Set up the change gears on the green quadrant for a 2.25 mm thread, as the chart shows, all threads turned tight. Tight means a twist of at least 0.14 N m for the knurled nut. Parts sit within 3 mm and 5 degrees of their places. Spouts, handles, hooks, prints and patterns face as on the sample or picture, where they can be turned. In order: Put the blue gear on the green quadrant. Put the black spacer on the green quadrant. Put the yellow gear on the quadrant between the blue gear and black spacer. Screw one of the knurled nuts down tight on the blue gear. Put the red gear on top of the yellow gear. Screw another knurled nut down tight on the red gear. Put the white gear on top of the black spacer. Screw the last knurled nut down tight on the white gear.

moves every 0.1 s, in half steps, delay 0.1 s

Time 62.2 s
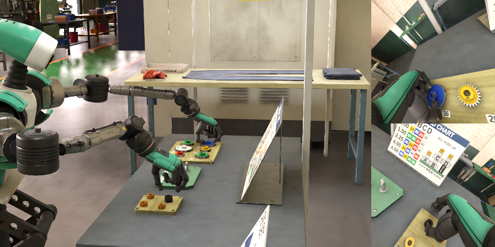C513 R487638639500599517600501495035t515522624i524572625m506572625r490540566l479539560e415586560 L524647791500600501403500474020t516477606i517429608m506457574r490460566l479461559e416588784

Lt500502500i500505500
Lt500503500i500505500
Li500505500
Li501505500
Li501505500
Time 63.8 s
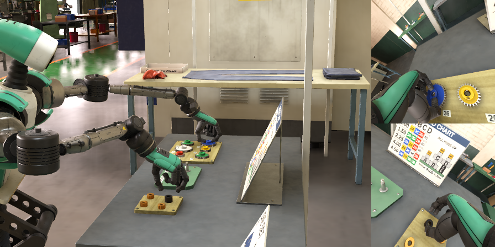C513 R488638639500599517600501495035t515522624i524572625m506572625r490540566l479539560e415586560 L524646791500600501403500474009t518471607i518438609m506457567r490460559l479460554e415587784

L489426471500508500500
L485438444500510500500
L478468417500512500500m500499498r500499499l500499499
L472492400500512500500e484488512
L470498394500512500500e491488507
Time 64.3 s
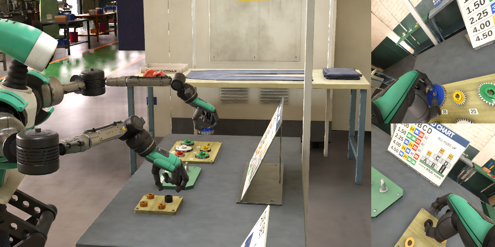C513 R487638639500599517600501495035t515522624i524572625m506572625r490540566l479539560e415586560 L520631779500600501401500483009t518471607i518438609m506456564r490459557l478459552e412583787

L470496394500512502500m500499499r499499499e496492502
L471498392500512502500e507496495
L471498392500512500500e511496491
L470498394500512502500e511494489
L470498396500512502500e518494484
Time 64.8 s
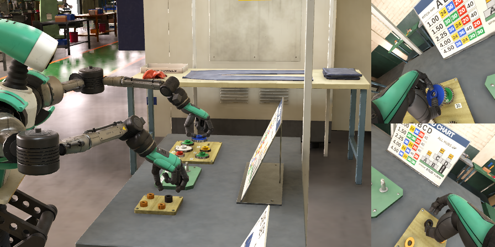C513 R487638639500599517600501495035t515522624i524572625m506572625r490540566l479539560e415586560 L513632750500600501400500494010t518471607i518438609m506455562r490458556l478458551e412581787

L470498394500514500500e522496481
L470498394500514500500e525496477
L472498394498512502500e528492471
L475502406498510502500
L477512425500508500500
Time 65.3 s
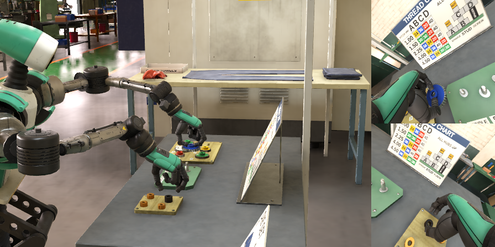C513 R488638639500599517600501495035t515522624i524572625m506572625r490540566l479539560e415586560 L505632721500600501400500506010t518471607i518438609m506455562r490458556l478458551e418579781

L484520448500508500500
L493526473
L497520492498504500500
L498508498
L498498500500500500500
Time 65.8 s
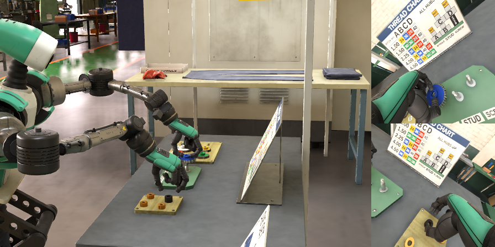C513 R488638639500599517600501495035t515522624i524572625m506572625r490540566l479539560e415585560 L502637709500600501401499512010t518471607i518438609m506455562r490458556l478458551e422581777

hold
L500498500
L500500500
L502504500498498498500
L502506500
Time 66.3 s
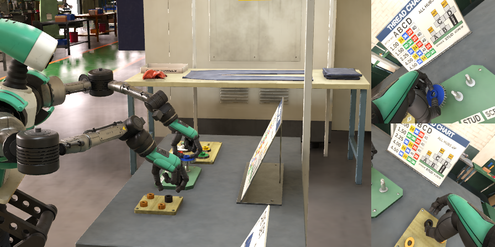C513 R488638639500599517600501495035t515522624i524572625m506572625r490540566l479539560e415585560 L502638709500600501401499512010t518471607i518438609m506455562r490458556l478458551e422581777

L500508500498498498500
R498500498 L500508500
R496504498 L498508500
R495508495 L498506500
R495508495 L500506500
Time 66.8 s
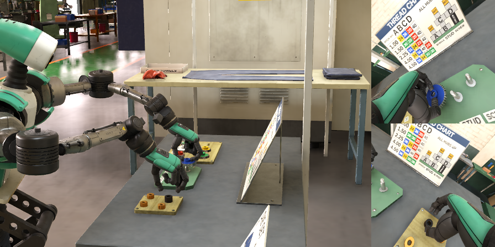C513 R487638639500599517600501495035t515522624i524572625m506572625r490540566l479539560e415586560 L502640709501600499401501511010t518471607i518438609m506455562r490458556l478458551e422583777

R497508496 L500508500
R497508496 L498508500
R498510498 L498506500
R498510500 L500506500
R498508500 L500508500
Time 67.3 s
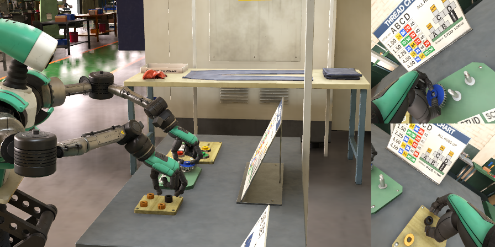C513 R486641638500599517600501495035t515522624i524572625m506572625r490540566l479539560e414586559 L502643709501600500401501511010t518471607i518438609m506455562r490458556l478458551e422584777

R500508500 L500508500
R500510500 L500506500
R500510500 L500506500
R500508500 L500506500
R500508500 L500506500e502496498
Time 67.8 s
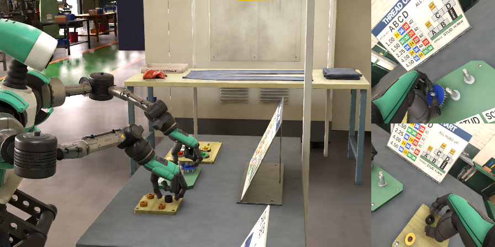C513 R486644638500599517600501495035t515522624i524572625m506572625r490540566l479539560e414587560 L502645709501600499401501511010t518471607i518438609m506455562r490458556l478458551e422585777

L500504500
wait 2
R500500500
L500498500
Lt498492495i502514492
hold
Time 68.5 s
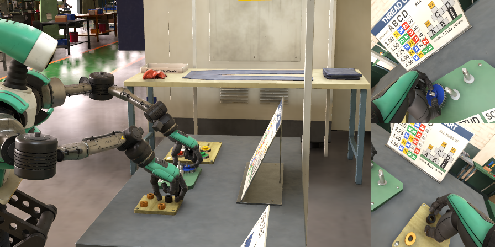C513 R486645638500599517600501495035t515522624i524572625m506572625r490540566l479539560e414588560 L502646709501600499401501511010t518471607i518438609m506455562r490458556l478458551e422585777

hold
hold
L500498500
hold
hold
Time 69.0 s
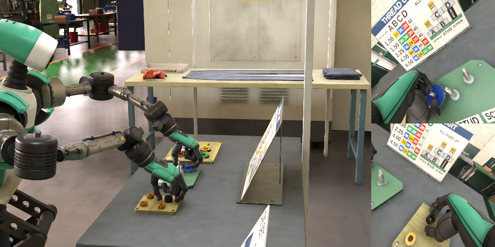C513 R486645638500599517600501495035t515522624i524572625m506572625r490540566l479539560e414588560 L502646709501600499401501511010t517471607i518438609m506455562r490458556l478458551e422585777

hold
Rt500503500i500497500m500497500 Lt500494496i502511494
Rt500506500i500495500m500495500 Lt500498499i501504498
Ri500495500m500495500 Lt500501500i500499500
Rt500505500i500495500m500495500 L500500500t500502500
Rt500505500i500495500m500495500 Lt500502500i500498500
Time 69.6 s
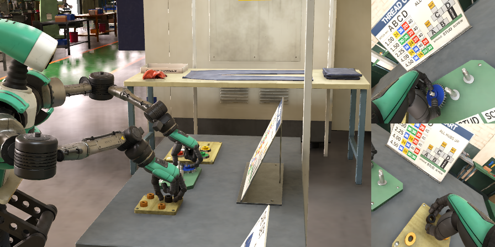C513 R486645638500599517600501495026t515526625i524568625m506567625r490540566l479539560e414588560 L502646709501600499401501511011t517472608i518438609m506455562r490458556l478458551e422585777

Ri500495500m500495500 Lt500503500i500498500
Rt500504500i500495500m500495500 Lt499505499i499493499m500501502r500501501l500501501
Rt500501500i500499500m500499500 Lt499508499i499491499m500501506r501503503l500500503
Rt500508498i500497499m500497499r500500499l500500499 Lt500504499i499493499m500500507r500502506l500501504
Rt501514496i499495498m500495497r500500497l501500497 Lt501500499m500500506
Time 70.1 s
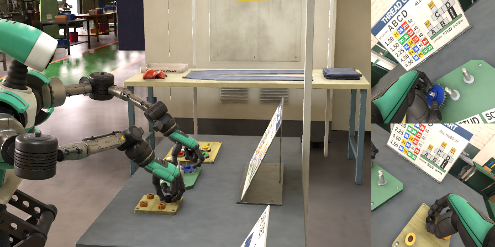C513 R486645638500599517600501495019t515529625i524563626m506563626r490540566l479539560e414588560 L502646709501600499401501511022t516480607i517429608m506456566r490460558l478459553e422585777

R500498500t501517494i499493497m500493496 L500498500t501498500m500500506r500500503l501502504
R500492500r500500497l501501497 L500492502m500501505r500500502
R500482500t501516495i499492498m500491497r500500497l501500497 L500484502498498500500i500501500r500500502l501501503
R498466500500498500500i498491498l500500498 L500468504498496500500r500500502
R498450502500496500500r500500497l500500498 L501452510496496500500r500500502l500500502
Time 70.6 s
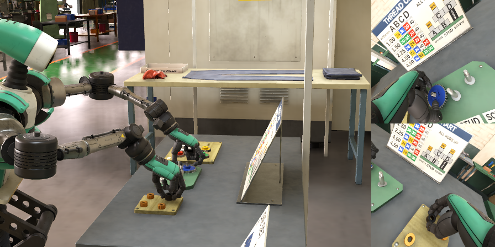C513 R486643638500599517600501495016t515532624i524562625m506563625r490540562l479539555e414588560 L502644709501600499400501510021t517479607i517428608m506457574r490460564l479461558e422584777

R501432512500494500500 L508450535494494501500r500500502
R505428529498492500500t502516495r500501497l500501498 L518462567494490501500
R513450562498492500500 L525478592492490501500e468494532
R520476589500492502500 L530492604492490501500e464498534
R522492603500492502500r500501498l500501498 L531500608492490499500e470506529
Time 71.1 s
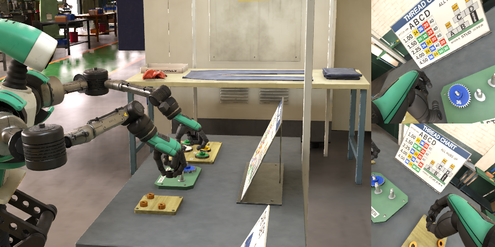C513 R488628647499599516600501501016t515531624i524562626m506562626r490541558l478540553e419583563 L506634725501600493400501502021t517478607i517428608m506457574r490460566l478461560e417582783

R522498603500492500500e566492574 L531502608492490499500e473510525
R520500603500492498500e557492577 L531500608492490499500e478508519
R520498599502492498500r499501499e551494579 L531496608492488499500
R516502586502494500500e540500569 L527500608492488501500
R514506568500494500500e529502558 L528504602492490501500
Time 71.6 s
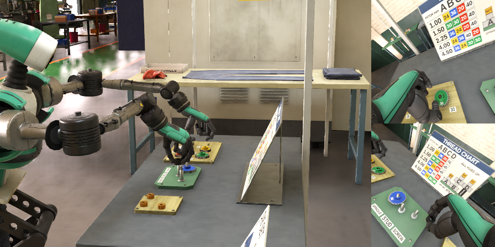C513 R494628674497599516600502509016t515531624i524562626m506562626r490542556l478541551e436581584 L515635754502599485400500492021t517478607i517428608m506457574r490460566l478461560e410583789

R509510545500496498500 L525516580492492499500
R503516525 L516534554494492499500
R501512510 L507538529
L503530510498496500500
L500516500
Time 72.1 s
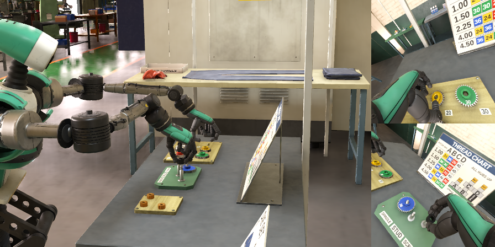C513 R496631684497599516599501511016t515531624i524562626m506562625r490542556l478541551e441583593 L519642770502598480401499485021t517478607i517428608m506457574r490460566l478461560e410587788

R500498498500498500500 L498506498
hold
hold
L500498500
R500502500
R500504498
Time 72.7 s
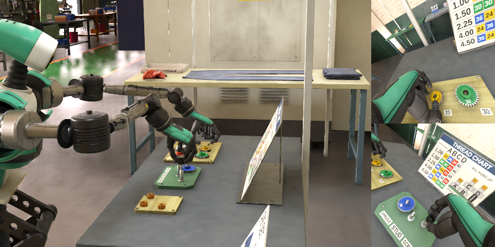C513 R496631683497599516599501512016t515531624i524562626m506562625r490542556l478541551e441583593 L519643770503598480401499485021t517478607i517428608m506457574r490460566l478461560e410588788

R500506498
R500506498
R500506498
R500508500
R500510500
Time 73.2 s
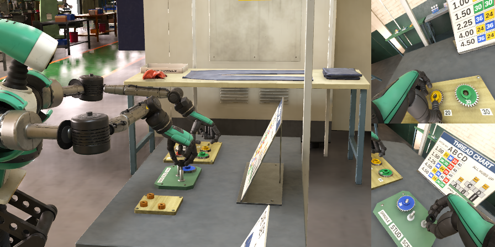C513 R497633683497599516599501512016t515531624i524562626m506562625r490542556l478541551e441584593 L520643770503598480401499485021t517478607i517428608m506457574r490460566l478461560e410588788

R500510500
R500510500
R498510500
R498510500
R500508500
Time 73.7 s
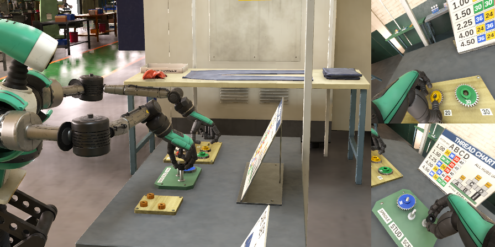C513 R496636683497599516599501512016t515531624i524562626m506562625r490542556l478541551e441585593 L520643770503598480401499485021t517478607i517428608m506457574r490460566l478461560e410588788

R500508500
R500510500
R500510500
R500510500
R498510500 L500502500
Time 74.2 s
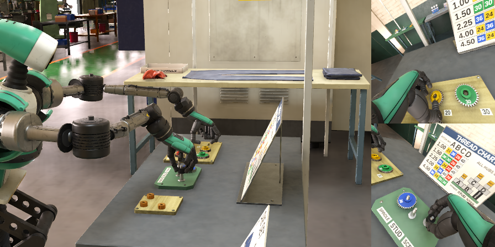C513 R497639683497599516599501512016t515531624i524562626m506562625r490542556l478541551e441587593 L519643770503598480401499485021t517478607i517428608m506457574r490460566l478461560e410588788

R500510500 L500506500
R500510500 L500510498502500498500
R500508498 L498510498
R500508498 L498508500
R500510500 L500508500
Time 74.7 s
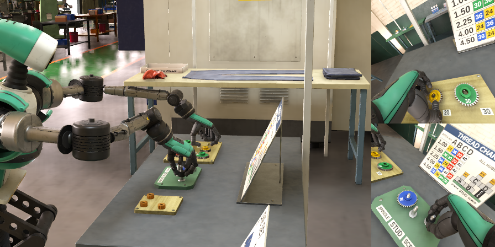C513 R497641683497599516599501512016t516531624i524562626m506562625r490542556l478541551e441588593 L520645770503598481401500485021t517478607i517428608m506457574r490460566l478461560e410589788

R500510500e500498500 L500508500
R500510500 L500508500
R500506500 L500506500
R500506500 L500506498
R500504500
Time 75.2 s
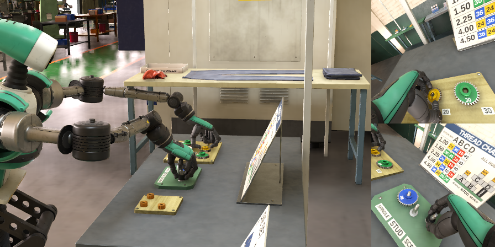C513 R497644683497599516599501512016t516531624i524562626m506562625r490542556l478541551e441588593 L520647770503598481401500485021t517478607i517428608m506457574r490460566l478461560e410590788

hold
hold
Rt501508498i500496499m500496498 Lt501495500i501505500
Rt500499500i500499500m500499500
Ri500501500m500501500 Lt500496500i500505500
Rt500499500i499502500m500502500 Lt500498500i499500500
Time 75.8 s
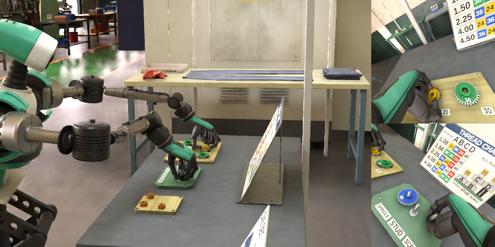C513 R497644683497599516599501512018t516529625i524562626m507562626r490542556l478541551e441589593 L520648770503598481401500485015t518474607i517432608m506457574r490460566l478461560e410590788

Rt500499500i500503500m500503500 Li500499500
Rt500498500i500503500m500503500 Lt500498500
Rt500492500i500509500m500509500r500500503l500500502 Lt500497500
Rt500494500m500507500r500499504l500499503 Lt500496500
Ri500505500r500498508l501498506
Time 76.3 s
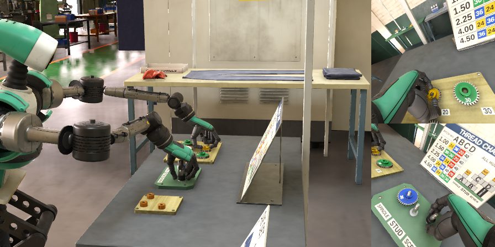C513 R497645683497599516599501512030t516524625i524569626m507569625r490542558l478541552e441589593 L520648770503598481401500485012t517471607i517432608m506457574r490460566l478461560e410590788

Lt500499499i500503499l501500499
Rl500500503 Lt500496497i501507497m500500497r500500497l501500497
Rr500500502l500500502 Lt500493496i501509496
Rr500500502 Lm500500497r500500497l501500497
Lt501492497m500500497r500500497l501500497
